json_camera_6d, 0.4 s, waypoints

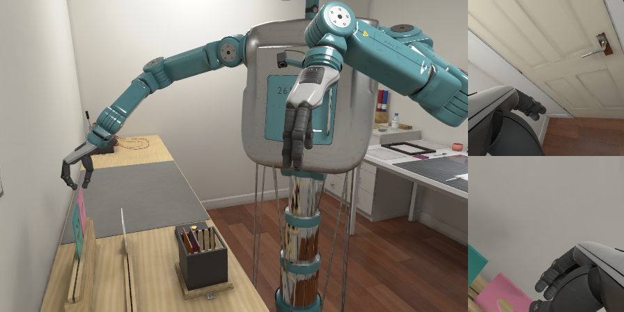R -479 89 1031, -3 97 25, -94 6 -33, 12, tips 15 33 124, 21 60 126, 4 61 125. L 110 -8 547, 1 96 28, 42 -26 87, 96, tips 15 12 123, 21 -106 124, 4 -106 125. Base. Camera 635, -1 -96 -28
{"right": {"position": [-0.479, 0.089, 1.031], "rotation": [0.333, 0.250, -0.909, -0.942, 0.057, -0.329], "gripper": 0.012, "thumb": [0.015, 0.033, 0.124], "index": [0.021, 0.060, 0.126], "middle": [0.004, 0.061, 0.125]}, "left": {"position": [0.110, -0.008, 0.547], "rotation": [-0.908, -0.109, 0.406, 0.420, -0.258, 0.870], "gripper": 0.096, "thumb": [0.015, 0.012, 0.123], "index": [0.021, -0.106, 0.124], "middle": [0.004, -0.106, 0.125]}, "base": [0.000, 0.000, 0.000]}

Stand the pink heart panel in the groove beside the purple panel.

{"right": {"position": [-0.484, 0.091, 1.029], "rotation": [0.333, 0.252, -0.909, -0.942, 0.053, -0.330], "gripper": 0.013, "thumb": [0.015, 0.034, 0.124], "index": [0.021, 0.060, 0.125], "middle": [0.004, 0.061, 0.125]}, "left": {"position": [0.110, -0.008, 0.547], "rotation": [-0.907, -0.110, 0.406, 0.420, -0.258, 0.870], "gripper": 0.096, "thumb": [0.015, 0.012, 0.123], "index": [0.021, -0.106, 0.124], "middle": [0.004, -0.106, 0.125]}, "base": [0.000, 0.000, 0.000]}
